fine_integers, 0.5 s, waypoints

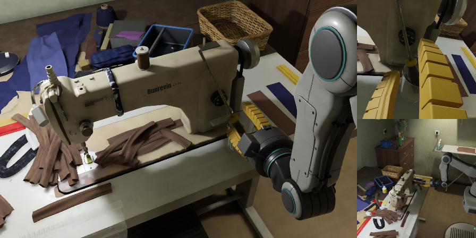R 591 -84 137, 95 -15 -26, -1 -88 48, 54. Camera 182 239 658, 65 -26 -71, -39 -92 -3
59116,-8393,13749,21800,3951,16053,5394

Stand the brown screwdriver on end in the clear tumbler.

55669,-7854,14801,21771,3942,16077,6029
